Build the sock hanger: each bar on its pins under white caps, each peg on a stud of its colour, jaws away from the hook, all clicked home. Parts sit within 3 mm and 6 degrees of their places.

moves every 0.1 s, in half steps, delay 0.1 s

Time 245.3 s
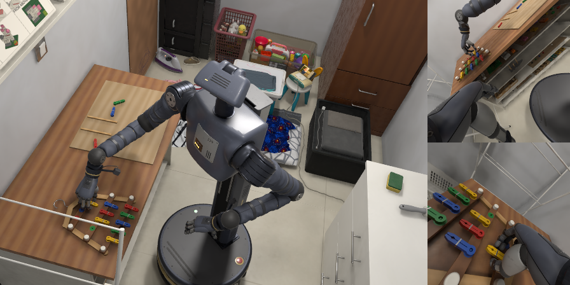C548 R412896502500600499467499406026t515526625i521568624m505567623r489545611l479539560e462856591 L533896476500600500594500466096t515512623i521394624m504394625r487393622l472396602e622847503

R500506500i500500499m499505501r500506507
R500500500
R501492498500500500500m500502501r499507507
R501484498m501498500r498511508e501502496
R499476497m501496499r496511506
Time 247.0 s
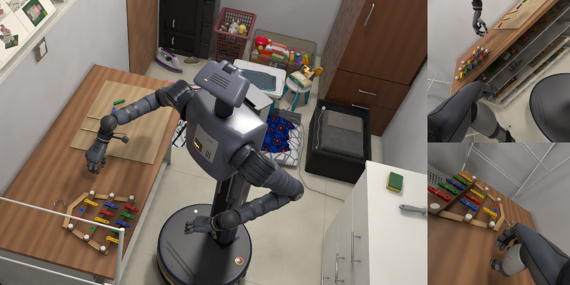C548 R415886549500600498450498413024t515527625i521567625m504566625r489548616l479539560e484840627 L533896476500600500594500466096t515512623i521394624m504394625r487393622l472396602e622847503

R507502606503512499500
R507502608500512500500
R507500608500512500500e561480519
R507500608503512499500
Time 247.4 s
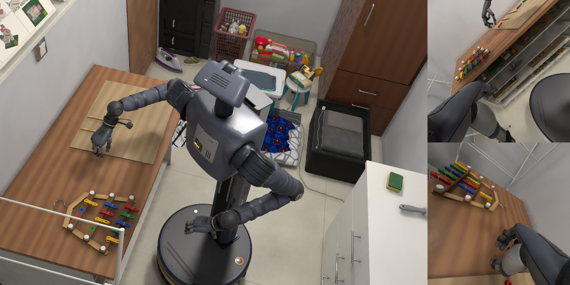C548 R416886573500600498443498418024t515528625i521567625m504566625r489548616l479539560e498834634 L533896476500600500594500466096t515512623i521394624m504394625r487393622l472396602e622847503

R507502606503512499500
R507502608502512501500e546498497
R507500608500512500500e541512487
R507500606500512500500e530504492
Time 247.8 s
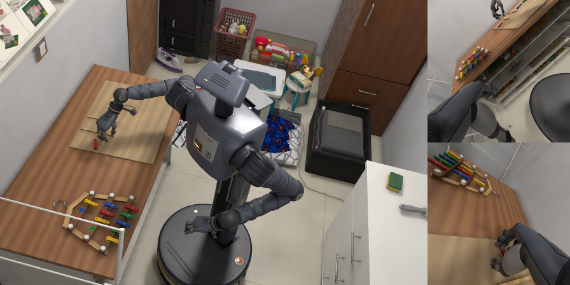C548 R417887597500600499435499424024t515528625i521567625m504566625r489548616l479539560e508833634 L533896476500600500594500466096t515512623i521394624m504394625r487393622l472396602e622847503

R507500606502512501500e520506492
R507502606503512499500e512514489
R507502606501512498500e504506495
R507500608501512498500
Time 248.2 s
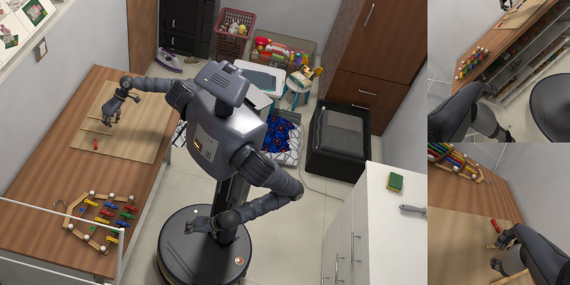C548 R419887620500600499429499430024t515528625i521567625m504566625r489548616l479539560e512834632 L533896476500600500594500466096t515512623i521394624m504394625r487393622l472396602e622847503

R507500608502512501500
R507500606502512501500
R507498606500512500500
R507498608500512500500
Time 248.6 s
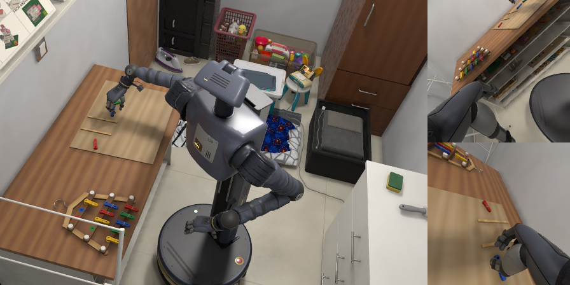C548 R420887644500600499422499437024t515528625i521567625m504566625r489548616l479539560e508832635 L533896476500600500594500466096t515512623i521394624m504394625r487393622l472396602e622847503

R507500608503512499500
R506502606503512499500
R506506599503510499500
R506512585503508499500
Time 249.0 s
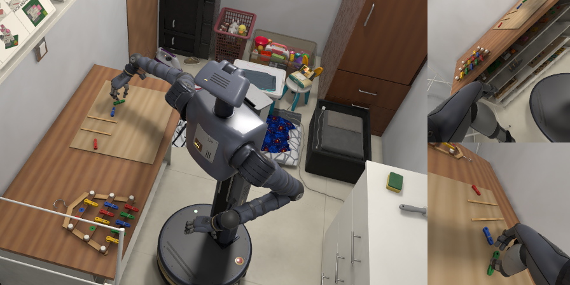C548 R421887668500600499417499444024t515528625i521567625m504566625r489548616l479539560e498827638 L533896476500600500594500466096t515512623i521394624m504394625r487393622l472396602e622847503

R503520552502506501500
R501522522
R502514507
hold
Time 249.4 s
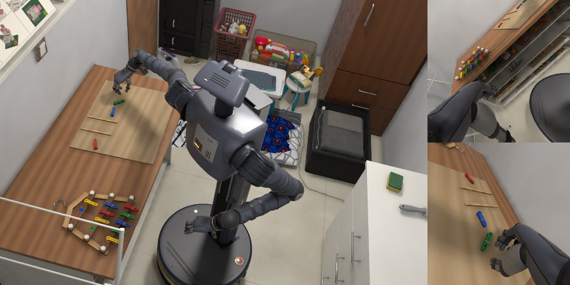C548 R422891678500600499415499447024t515528625i521567625m504566625r489548616l479539560e492826638 L533896476500600500594500466096t515512623i521394624m504394625r487393622l472396602e622847503

hold
hold
R500508500
R498516499501502498500
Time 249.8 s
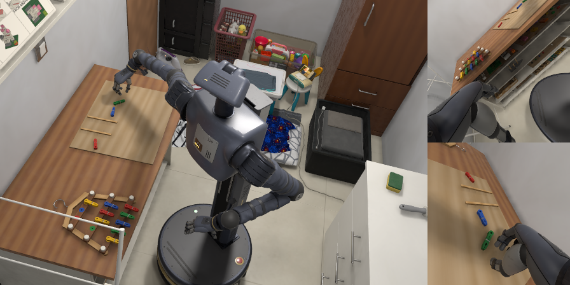C548 R422892678500600500415500447024t515528625i521567625m504566625r489548616l479539560e492826638 L533896476500600500594500466096t515512623i521394624m504394625r487393622l472396602e622847503

R499522497
R501526498
R500522500
R500514500
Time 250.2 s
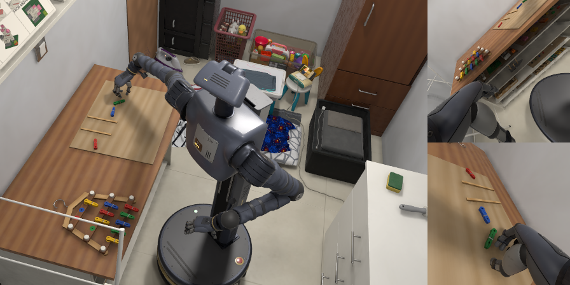C548 R422897678501600500415500447024t515528625i521567625m504566625r489548616l479539560e489828637 L533896476500600500594500466096t515512623i521394624m504394625r487393622l472396602e622847503

hold
R503502499
R511500493
R517500487
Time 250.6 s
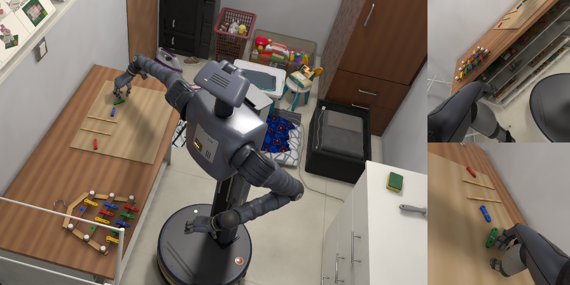C548 R423898677501600500415501447024t515528625i521567625m504566625r489548616l479539560e491829636 L533896476500600500594500466096t515512623i521394624m504394625r487393622l472396602e622847503

R520500484
R519498483
R517500483
R514500479
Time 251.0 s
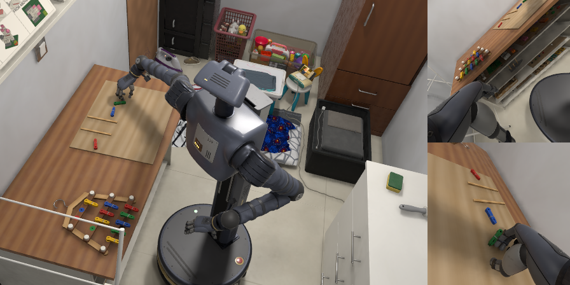C548 R427898673501600500415501447024t515528625i521567625m504566625r489548616l479539560e499831636 L533896476500600500594500466096t515512623i521394624m504394625r487393622l472396602e622847503

R512500477
R512500477
R510500476
R509498475e528500497
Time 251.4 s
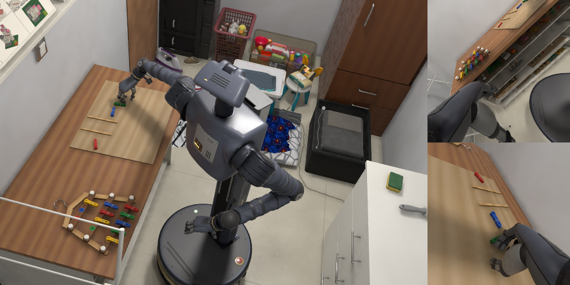C548 R429898668501600500415501447024t515528625i521567625m504566625r489548616l479539560e505833634 L533896476500600500594500466096t515512623i521394624m504394625r487393622l472396602e622847503

R503490484
R501482496500498500500
R492474499499488502500
R484470499499478502500
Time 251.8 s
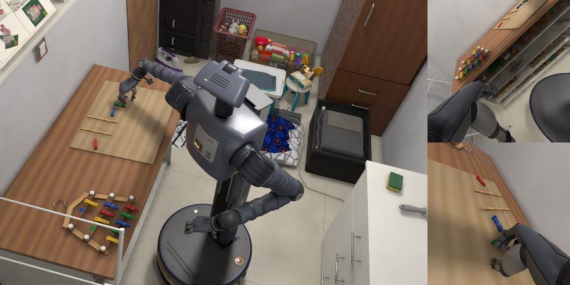C548 R429894666500600500417500444024t515528625i521567625m504566625r489548616l479539560e507831635 L533896476500600500594500466096t515512623i521394624m504394625r487393622l472396602e622847503

R477484492500462500500
R472500484501450498500
R472506484500450500500
R477506488500456500500
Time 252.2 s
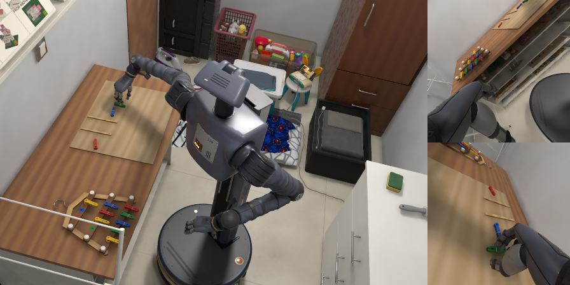C548 R424893664500600500440500420024t515528625i521567625m504566625r489548616l479539560e494828637 L533896476500600500594500466096t515512623i521394624m504394625r487393622l472396602e622847503

R484504490500470500500
R492500493500482500500
R497500497
hold
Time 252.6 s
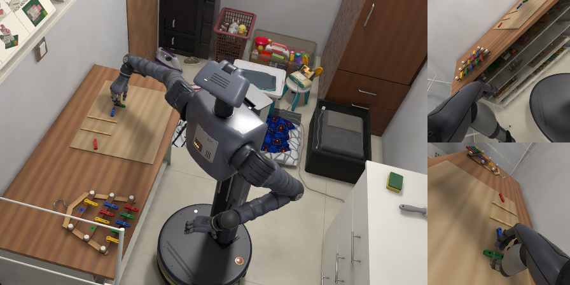C548 R421893662500600500453500412024t515528625i521567625m504566625r489548616l479539560e487826637 L533896476500600500594500466096t515512623i521394624m504394625r487393622l472396602e622847503

hold
R492500497500504500500
R485498495500508500500
R470498488500516500500
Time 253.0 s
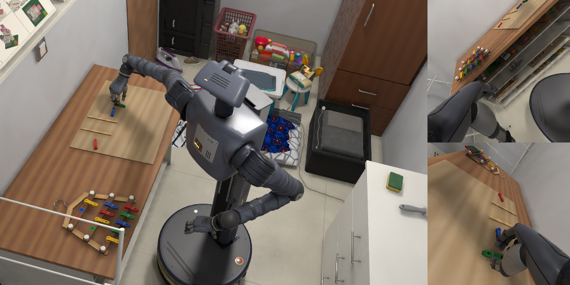C548 R420893662500600500451500413024t515528625i521567625m504566625r489548616l479539560e487827637 L533896476500600500594500466096t515512623i521394624m504394625r487393622l472396602e622847503

R455498482500522500500
R449500482500526500500
R451500483500526500500
R464498488500518500500
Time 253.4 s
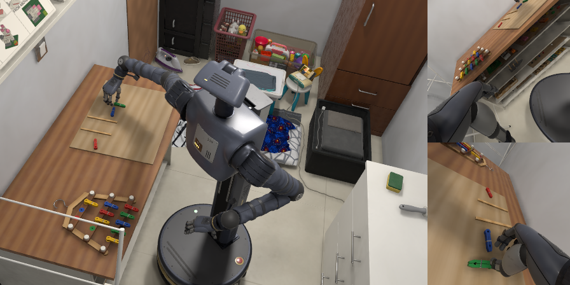C548 R408893657500600500434500425024t515528625i521567625m504566625r489548616l479539560e485829635 L533896476500600500594500466096t515512623i521394624m504394625r487393622l472396602e622847503

R479498493500510500500
R489500496500506500500
hold
hold
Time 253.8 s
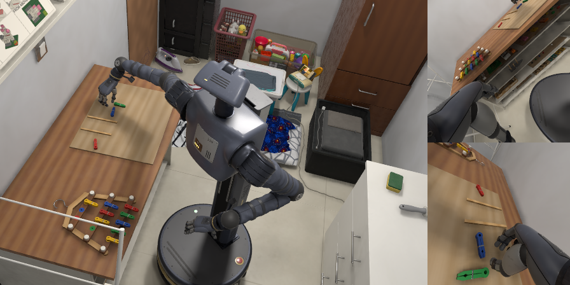C548 R406893657501600500432500427024t515528625i521567625m504566625r489548616l479539560e484829635 L533896476500600500594500466096t515512623i521394624m504394625r487393622l472396602e622847503

hold
R503506499
R503514499500498500500
R500522500
R498524499
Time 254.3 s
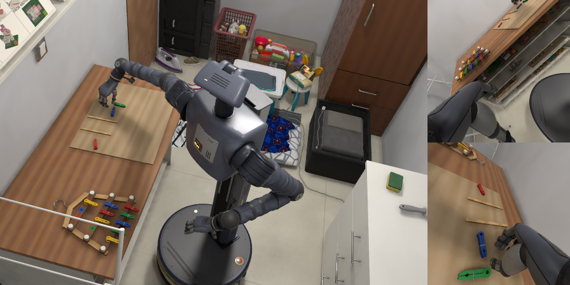C548 R407896657501600500432500427024t515528625i521567625m504566625r489548616l479539560e483830634 L533896476500600500594500466096t515512623i521394624m504394625r487393622l472396602e622847503

R500520500
R502514501
hold
R501502503
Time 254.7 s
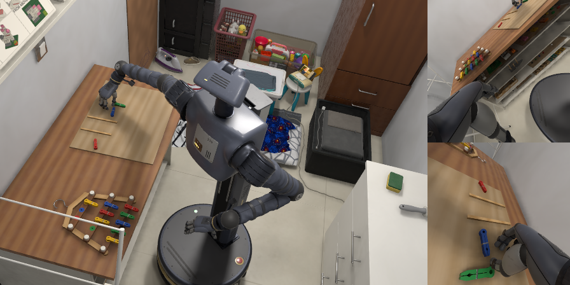C548 R407899657501600500432500426024t515528625i521567625m504566625r489548616l479539560e481831633 L533896476500600500594500466096t515512623i521394624m504394625r487393622l472396602e622847503

R503500510
R505500515
R506500519
R508500520
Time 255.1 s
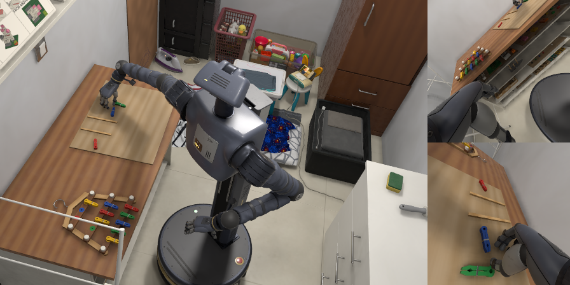C548 R408899660501600500432500426024t515528625i521567625m504566625r489548616l479539560e480830633 L533896476500600500594500466096t515512623i521394624m504394625r487393622l472396602e622847503

R508498520
R508498520
R504492512
R504484501
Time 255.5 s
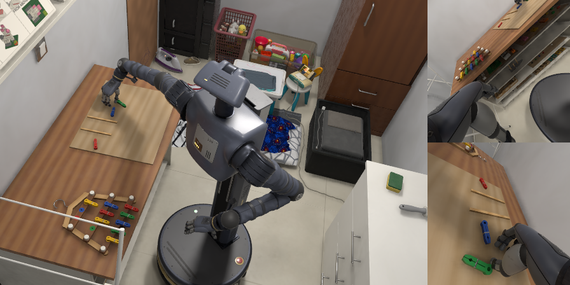C548 R409898663500600500432500426024t515528625i521567625m504566625r489548616l479539560e478828634 L533896476500600500594500466096t515512623i521394624m504394625r487393622l472396602e622847503

R511472498
R526466498
R542478502e557496513
R551494505
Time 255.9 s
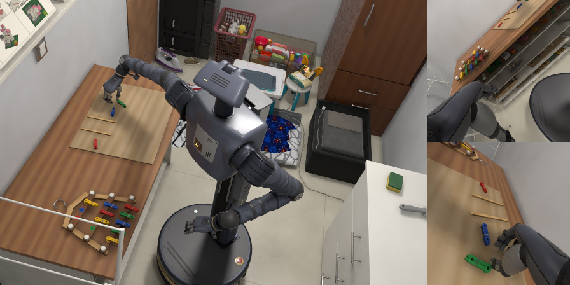C548 R414893663501600500432501427024t515528625i521567625m504566625r489548616l479539560e487828637 L533896476500600500594500466096t515512623i521394624m504394625r487393622l472396602e622847503

R541500504499498502500
R525500502
R510500501500500500500
hold
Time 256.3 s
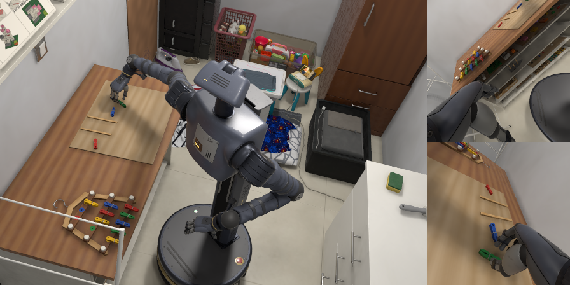C548 R421893664500600500433500426024t515528625i521567625m504566625r489548616l479539560e493828637 L533896476500600500594500466096t515512623i521394624m504394625r487393622l472396602e622847503

hold
R504508501500498500500
R506516502500494500500
R504524501
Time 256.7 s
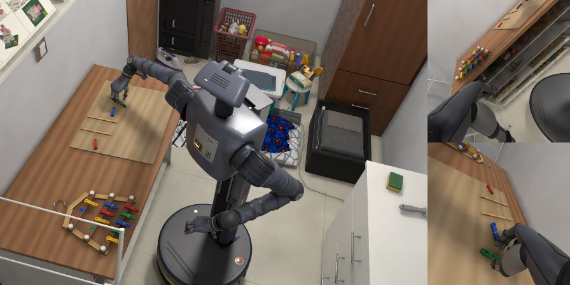C548 R421895665500600500434500425024t515528625i521567625m504566625r489548616l479539560e492829637 L533896476500600500594500466096t515512623i521394624m504394625r487393622l472396602e622847503

R501526503501498498500
R501522503
R500514500
R501508498
